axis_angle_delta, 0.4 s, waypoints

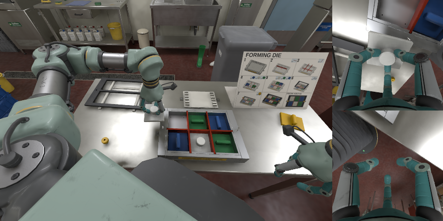R 373 -217 170, 0 0 -100, 47 -88 0, 48, tips 0 -32 146, 28 16 147, -28 16 147. L 405 292 125, 0 0 -100, -23 -97 0, 34, tips 0 25 145, 22 -13 145, -21 -12 146. Base. Head 31 50. Camera 92 40 591, 55 33 -77, 51 -86 0

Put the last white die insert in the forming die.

right position: 0.0 0.0 0.0; thumb: 0.0 0.0 0.0; index: 0.0 0.0 0.0; middle: 0.0 0.0 0.0
left position: 5.1 -8.9 -2.0; rotation: -0.03 -0.13 -0.99 3.5; gripper: 1.8; thumb: 0.0 -1.7 -0.7; index: -2.1 1.2 -1.1; middle: 2.1 1.2 -1.1
base: 0.0 0.0 0.0
head: -0.1 0.0
